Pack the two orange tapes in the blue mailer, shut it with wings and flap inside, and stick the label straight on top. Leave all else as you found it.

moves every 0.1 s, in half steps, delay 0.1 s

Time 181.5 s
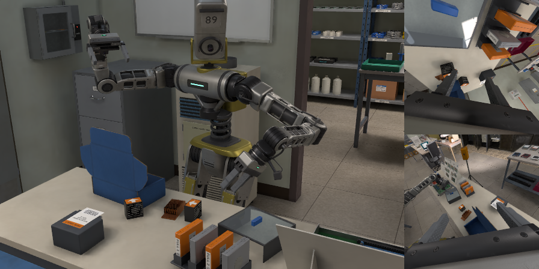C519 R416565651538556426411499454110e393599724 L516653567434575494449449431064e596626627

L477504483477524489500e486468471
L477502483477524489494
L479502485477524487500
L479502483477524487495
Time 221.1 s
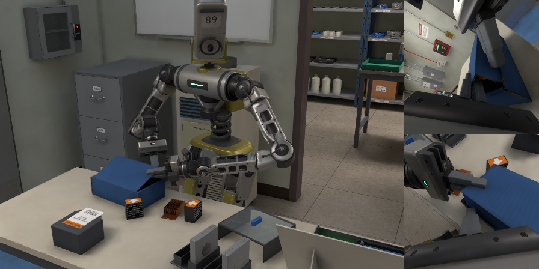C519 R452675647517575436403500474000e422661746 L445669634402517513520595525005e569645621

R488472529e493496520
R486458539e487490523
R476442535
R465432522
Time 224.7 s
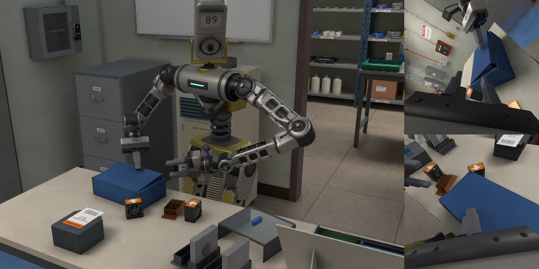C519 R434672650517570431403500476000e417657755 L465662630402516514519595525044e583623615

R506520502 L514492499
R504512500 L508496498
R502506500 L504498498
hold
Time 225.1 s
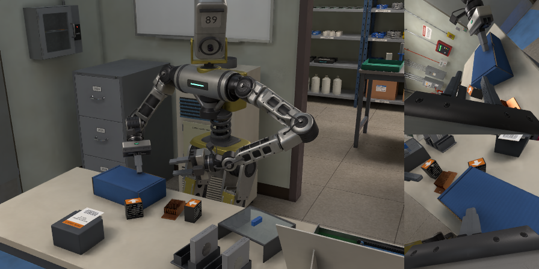C519 R435675650517570431403500476000e418658756 L468661629402516514520595525044e586619615

L500500500
hold
R502500500
R506490502
R512474507500498498520
R510450507500500500500 L498500498
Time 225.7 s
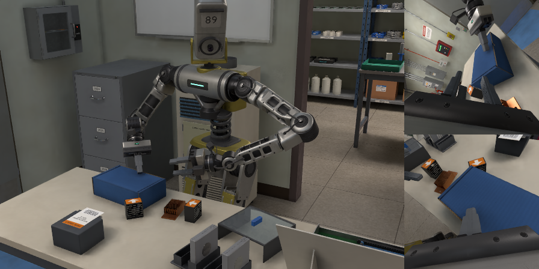C519 R436675650517571431403500476000e418658756 L468661629402516514520595525044e586619615

R504434506502500500505 L494498492502498498500
R486436503502500500500 L486496473504494492500
R466450498504500502500 L473494450507490486500
R454468495506498502500 L462490432509486480500
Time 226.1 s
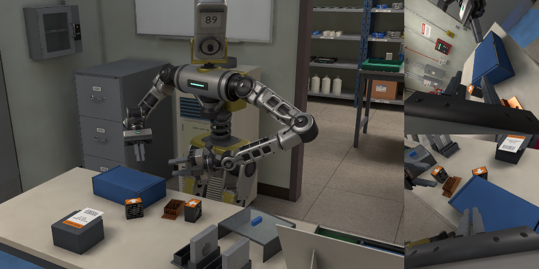C519 R436662652517571432403500476007e415655753 L467660626403518512521594527044e585619615

R448482495508496502508 L455488419509482476500
R448490497508496502500 L451488417507480474500
R452492495506496500507e487486489 L448490423507480474500
R454492493504496500500 L446494431505478474500
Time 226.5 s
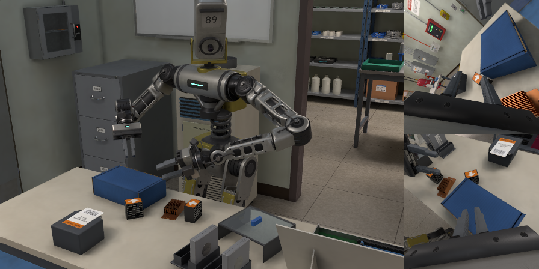C519 R426657651517575436404500473015e409649750 L457658610406534502532587536044e579621612

R456494493502494500506 L445496439501474476500
R452496493500494502500 L445498447497472476500
R452498493500494500500 L442502457495472478500
R452498491500494500500 L440506464493472480500
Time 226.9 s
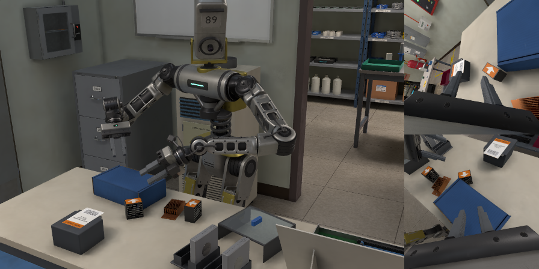C519 R416656649520576438405500469028e406646748 L445657597415551487541580545044e564629609

R450500491498494500500 L442510471491472481500
R448500491496496498500 L443512477489470483500
R448500491496496498503 L443516481489470483500
R448500491496494500500 L443518485489470487500
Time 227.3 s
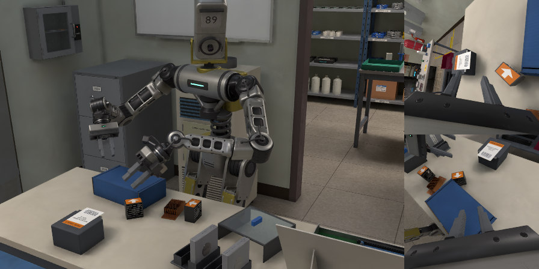C519 R405656647523575438406500465028e404644746 L432659590427560467541577549044e544635609

R447500489494494500500 L445520487487470489500
R445498489492494498500 L447524489485468489500
R445500489492494498500 L447526489484468491500
R447500489492494498500 L450528491486470495500
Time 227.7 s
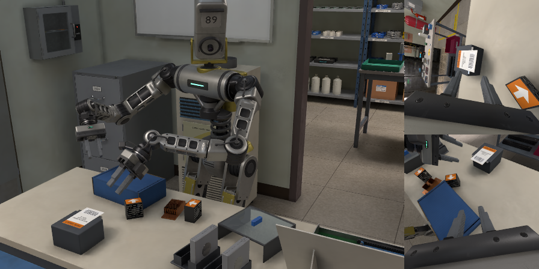C519 R393656645527572436408500461031e402641744 L420663587443562446537578551044e523638614

R451500489494496498500 L456524491488474497500
R462498492496498500500 L468520494490480497500
R476498495496498500500 L480512497494488498500
R490500497 L492506500
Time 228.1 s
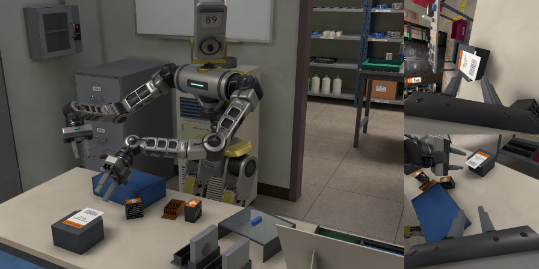C519 R383656643530569434409500458031e401638739 L411668585458558431529581550044e506638623

L498502500498498500500
R500500500
hold
L500502498
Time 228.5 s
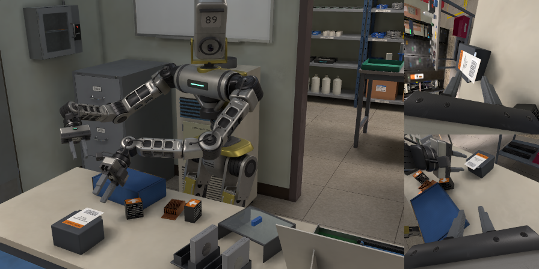C519 R381656643531568433410499457031e401638738 L409669585460557428528582550044e504638624

L498504494
L497508490
L491514483
L487522475
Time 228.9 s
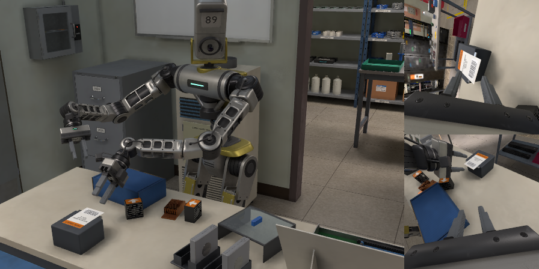C519 R381656643531568434410499457031e401638738 L409670584460557428528582550044e503638624

L484524471
L484522471500500500488
L487518477
L491512485500500500480
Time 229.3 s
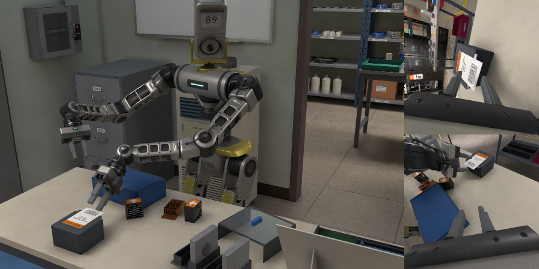C519 R381656643531568434410499457031e401638738 L406674578460557428528582550033e499636627

L494504492
L498498496500500500487
L500494498
L504506504
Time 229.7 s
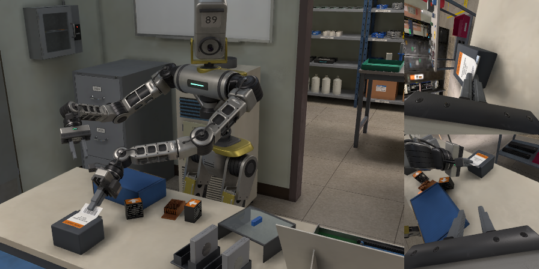C519 R381656643531568434410499457031e401638738 L404674575460556428528583549000e497634628

L502502504
L502500502
hold
hold
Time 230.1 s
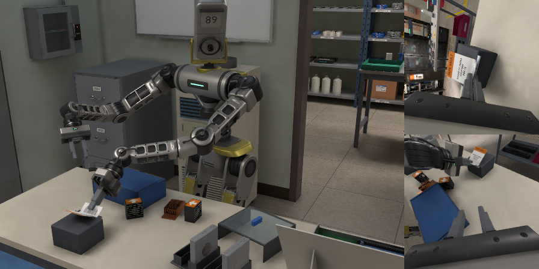C519 R381656643531568434410499457031e401638738 L404675576460557428528582550000e497634628

hold
L500494500
L500486500
L500470498
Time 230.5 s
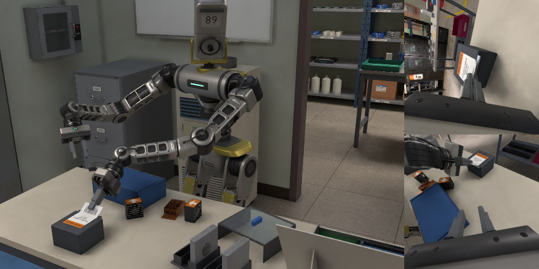C519 R381656643531568434410499457031e401638738 L405674576460557428528582550000e497634628

L498460498
L498448498
L498438498
L496426496
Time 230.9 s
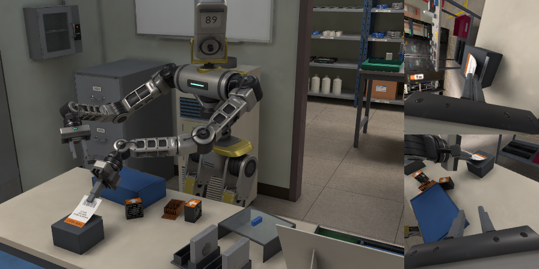C519 R381656643531568434410499457031e401638738 L404666575460557428528582550000e498632625

L492422500
L485428511496500502500
L479440525494498502500
L478462527
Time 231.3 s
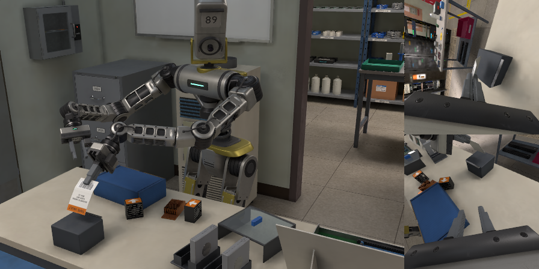C519 R381656643531568434410499457031e401638738 L403650576460556428528583549000e496626623

L485478523498498502500
L493494512
hold
hold
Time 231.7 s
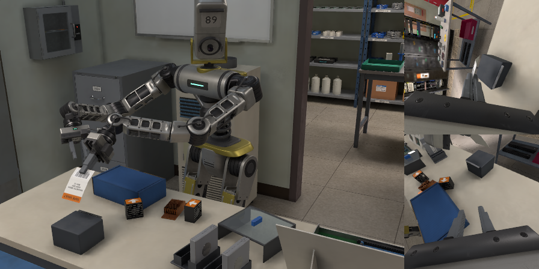C519 R381656643531568434410499457031e401638738 L399644580460555426526584548000e493624626

L500500500
B499500501
B492500511
B478499528
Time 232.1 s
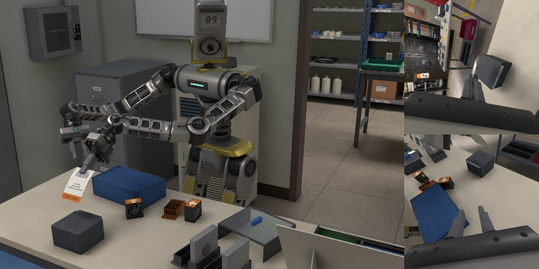C519 R381656643531568434410499457031e401638738 L399644580460554426526584548000e493624626

R504496500 L504496500 B464499545
R506494500 L508494500 B457498555
L504496500500500500500 B457498555
B464498546
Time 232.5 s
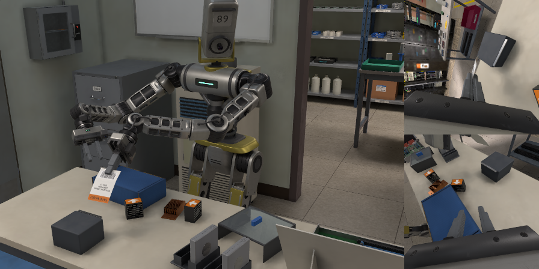C519 R400655638539568438415499447031e408638735 L426644578469554422520584550000e513624634

B476499530
L496502500
R494504500 L494504498
hold
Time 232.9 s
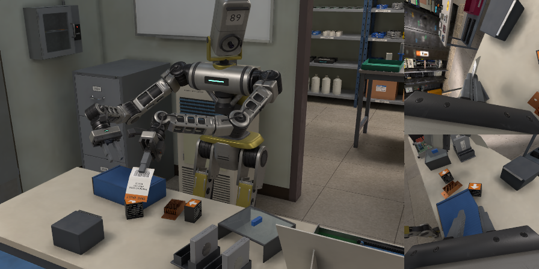C519 R417655636544568442421499439031e415638733 L448644579477554419515584552000e529624643

hold
L502498502
hold
hold
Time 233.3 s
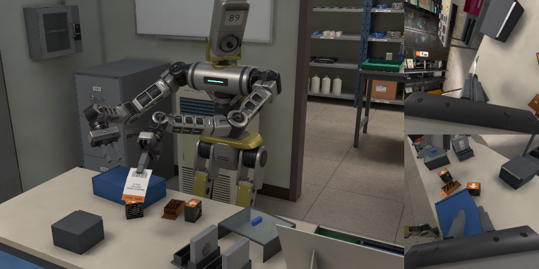C519 R415656636544568442421499439031e414638733 L446644579477555419516584552000e527624643

hold
R496500498 L497502512
R490500495500498502490 L492504528498502500500
R482498495502496502500 L483504553
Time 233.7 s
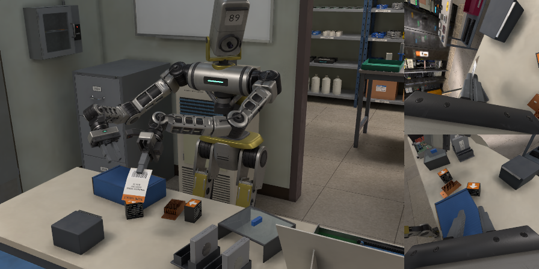C519 R415656636544568442421499439031e414638733 L446644580477555419516584552000e527624643

R476496497502494502490 L476502575496504500500
R472494498502494502500 L467500588496508500500
R472496500502494502489 L465496592496512500500
R476496499502494502500 L464496596498514502500
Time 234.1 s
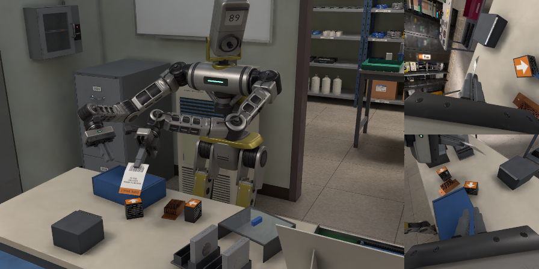C519 R410655635545569444423499436011e413634730 L441645595474552419518585549000e526628646

R482496501502494500500 L466498596498516502500
R488496501502496500500 L468504598500516502500
R492498500502496500500 L470508598500516500500
R498500498500496500500 L472514599500518500500
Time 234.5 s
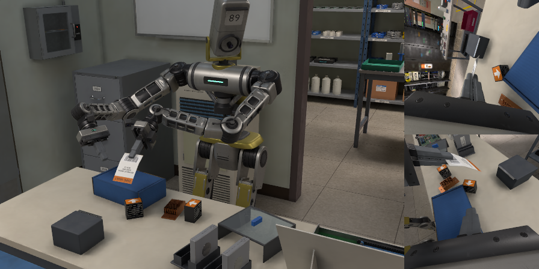C519 R406654635547570447426499433000e413630727 L434645616464551422522586546000e523632651

R502502496500496500500 L476518597500518502500
R506502494 L481522591500516502500e491516522
R510502495500498500500 L483522583500514502500
R508502496500498500500 L488518561500510500500
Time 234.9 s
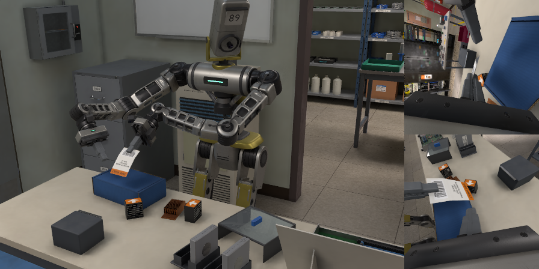C519 R406654634549571449428500431000e413629725 L428648637454550427527586542000e521636656

R506502496 L492512540500508500500
L495506518
L500502504
hold
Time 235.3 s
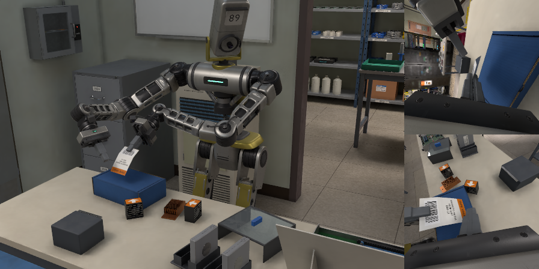C519 R408655633549570449428500430000e414629724 L426651647449550430529587541000e520638659

hold
hold
hold
hold
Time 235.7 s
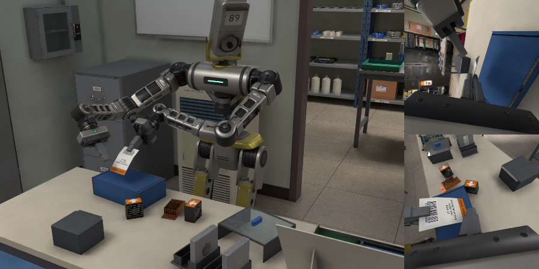C519 R408655633549571449428500430000e414629724 L426651647449550430529587541000e520638659

L498500498
hold
hold
hold
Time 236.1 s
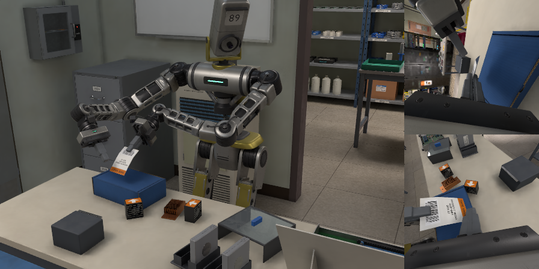C519 R408655633549571449428500430000e414629724 L426651646450550430529587541000e520638659

R502502500 L500506500
R506506500 L502514500
R510514501 L502526500
R512520501 L502536500
R516524501 L504544504
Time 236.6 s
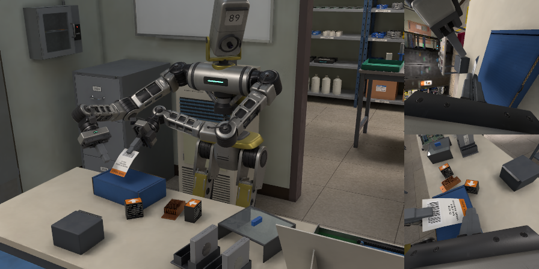C519 R409656634549571449428500430000e414631725 L426654646449550430529587541000e521639659

R520526501 L508544508
R524532501 L509542513
R526536501 L509542515
R532542502 L509542513
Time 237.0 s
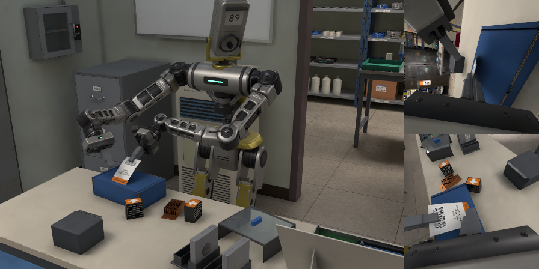C519 R413662634549571449428500430000e415635727 L428663648449550430529587541000e523643661

R532544502 L507540510
R526542501 L504530506
R516536501 L502518502
R508528500
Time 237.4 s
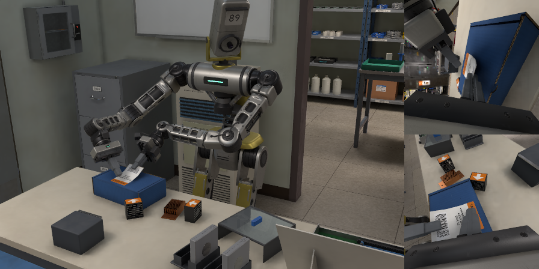C519 R419671634549570449428500430000e418640729 L429672650450550430529587541000e525647663

R502522502 L500502500500500500510
R500516502 L498498498500500500509
R500512502502500500500 L498494498500500500512
L498492498
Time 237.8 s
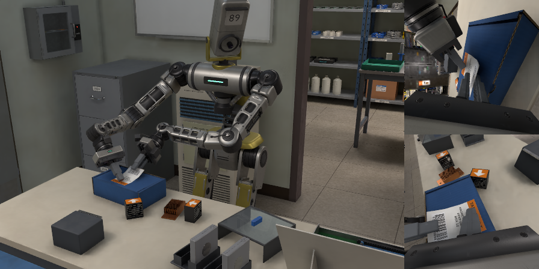C519 R420675634549570449428499430000e419642730 L429672650449550430529587541009e525647663

L500496502
L507496510
L515498521
L520498529
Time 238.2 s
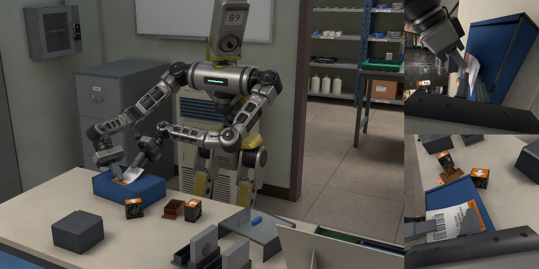C519 R420675634550570449428500430000e419642730 L430671651449550430529587541014e525647663

L526496534e508508500
L528492538e508506498
L528486538
L522486531
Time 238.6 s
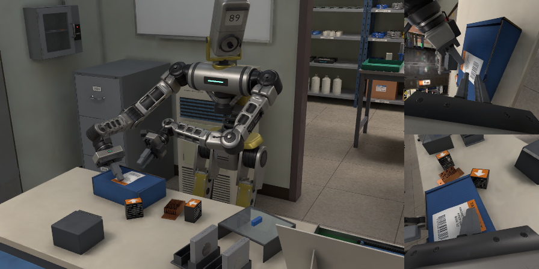C519 R420675634550570449428500430000e419642730 L435670658449550430529587540014e527649663

L515490521
hold
L500498502
hold
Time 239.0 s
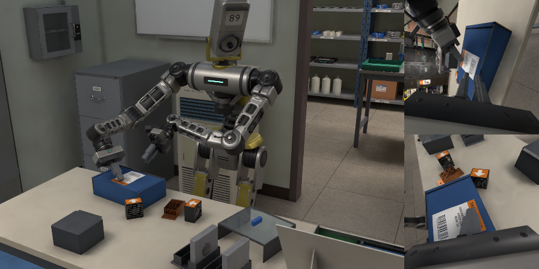C519 R420675634550570449428500430000e419642730 L439667663449550430529587540014e528650664

hold
R500502502 L502496502
R502496504 L508490508500500500507
R511488517 L515478521
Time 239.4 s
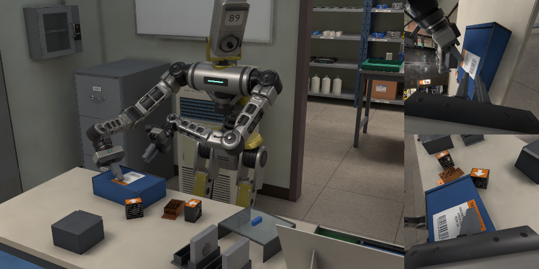C519 R420675634549570449428500430000e418642730 L439667664450550430529587541014e527650664

R520482527 L520470529500500500516
R524490533e500518538 L522466533
R524506533 L520468529500500500513
R517516523 L517472523
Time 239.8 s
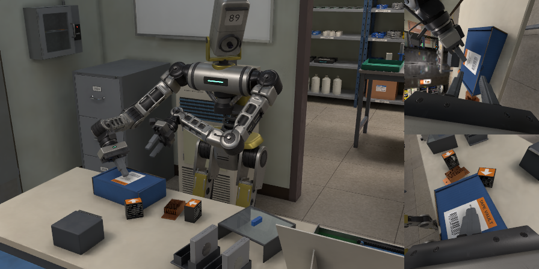C519 R425673640549571449428500430000e418644736 L444660670449550430529587541049e527650665

R505518510 L513478517
R502512502 L507488510
R502502500 L502494504
R506494506 L500498502
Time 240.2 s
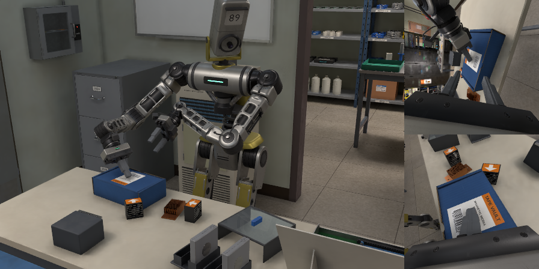C519 R426676643549571449428500430000e418646740 L446656673449550430529587540050e526649666

R511484515
R520484527
R528496538
R522508531
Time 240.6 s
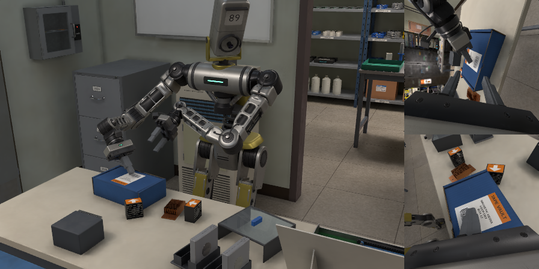C519 R429673647549571449428500430000e417646743 L446656673449550430529587541050e526649666

R513516519
R506518506
R502512502
R500498502
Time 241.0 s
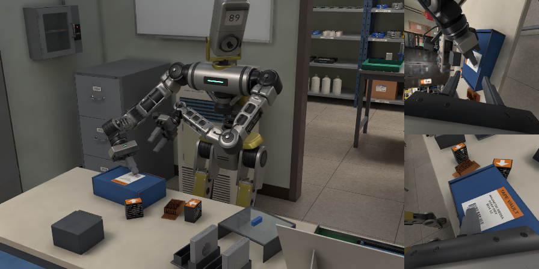C519 R432676651549571449428500430000e418648749 L446656673449550430529587540050e526649666

R496484502
R488456505
R479432511500500500524
R467418518
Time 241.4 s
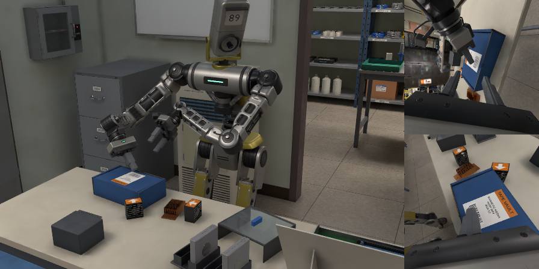C519 R430670652549571449428500430000e416647749 L446656673449550430529587541050e526649666

R455410523500500500540
R452410527500500500529e476466503
R454418525500500500516
R465440520
